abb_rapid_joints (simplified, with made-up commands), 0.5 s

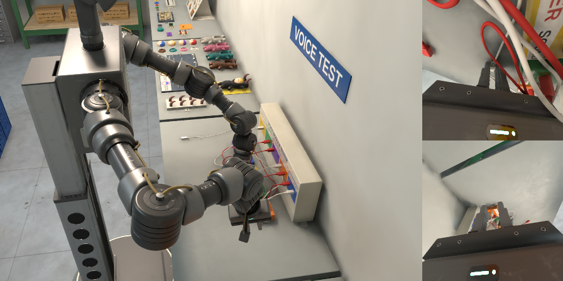R joints 85 78 -95 114 -61 -3 44, 452 -441 212, 26 24 -94, -96 19 -22, 24. L joints 65 -9 -106 41 -50 24 25, 490 -108 17, -27 -49 -83, 87 -49 0, 12. Torso joints 845. Base. Camera 180 -1137 1086, 16 78 -60, 98 -20 0
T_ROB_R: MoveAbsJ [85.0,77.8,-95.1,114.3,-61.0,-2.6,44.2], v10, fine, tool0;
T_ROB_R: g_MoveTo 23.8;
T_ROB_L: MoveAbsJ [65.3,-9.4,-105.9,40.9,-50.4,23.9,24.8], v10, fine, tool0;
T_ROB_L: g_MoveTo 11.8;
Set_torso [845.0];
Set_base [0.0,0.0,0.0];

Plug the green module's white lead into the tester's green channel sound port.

T_ROB_R: MoveAbsJ [85.1,77.8,-95.1,114.6,-61.1,-2.7,44.4], v10, fine, tool0;
T_ROB_L: MoveAbsJ [68.1,2.8,-95.4,65.8,-56.1,9.5,37.7], v200, fine, tool0;
T_ROB_L: g_MoveTo 0.0;
Set_base [0.1,0.0,0.0];
